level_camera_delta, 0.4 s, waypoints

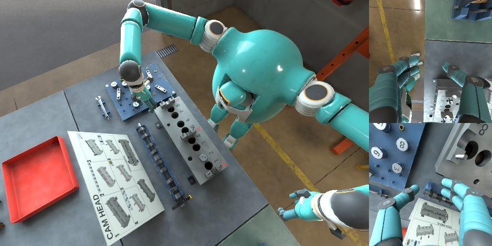R -187 677 395, 1 100 0, 86 0 -50, 44, tips 0 -31 146, 12 30 147, -12 30 147. L 338 610 -20, 1 100 0, -85 1 -53, 46, tips 0 33 146, 12 -31 147, -12 -31 147. Base. Camera 822, -1 91 41, 100 1 0

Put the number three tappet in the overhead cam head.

R411582580500547500501t500500500i500500500m500500500 L500500500500500500501t500500500i500500500m500500500
